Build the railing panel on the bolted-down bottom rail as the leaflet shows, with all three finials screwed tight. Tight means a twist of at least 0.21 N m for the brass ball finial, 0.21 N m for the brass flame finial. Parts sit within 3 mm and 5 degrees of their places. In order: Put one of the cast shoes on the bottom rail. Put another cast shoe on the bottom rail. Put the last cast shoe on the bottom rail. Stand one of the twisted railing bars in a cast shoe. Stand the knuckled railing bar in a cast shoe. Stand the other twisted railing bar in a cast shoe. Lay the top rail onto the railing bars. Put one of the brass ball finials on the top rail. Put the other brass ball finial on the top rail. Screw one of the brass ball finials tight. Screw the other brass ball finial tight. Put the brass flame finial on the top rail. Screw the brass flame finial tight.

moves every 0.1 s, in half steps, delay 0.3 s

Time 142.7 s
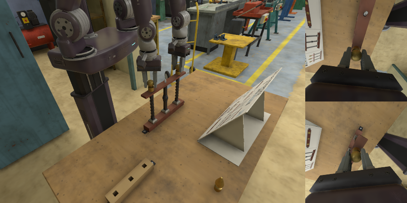C537 R492599406500600500404500528031e474474407 L528598443500600500438500579031e505477461

R499500502503608499500 L497498501500608500500
R499500502501608498500 L497498501500608500500
R498500504503608499500 L499498502500608500500
R498500504503608499500 L499498502500608500500
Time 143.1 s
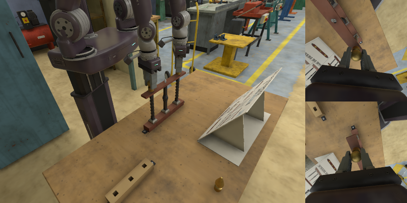C537 R492599406500600500447500585031e473474407 L528598443500600500507500600031e505478461

R498500504503608499500 L499498502500608500500
R498500504503608499500 L497498501500608500500
R498500504503610499500 L497498501500608500500
R500500504504610497500 L499498502500610500500
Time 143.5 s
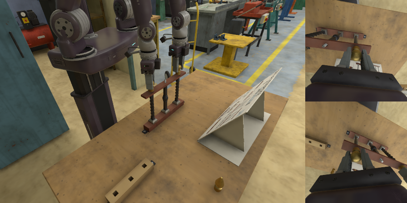C537 R492599406500600499536501593031e474474407 L528598443500600500584500554031e505478461

R500500504504610497500 L499498502500610500500
R501500503502610496500e495502497 L497498501500608500500
R501500503502608496500e492502498 L497498501500608500500e504498495
R501500503502608496500 L497498501500608500500
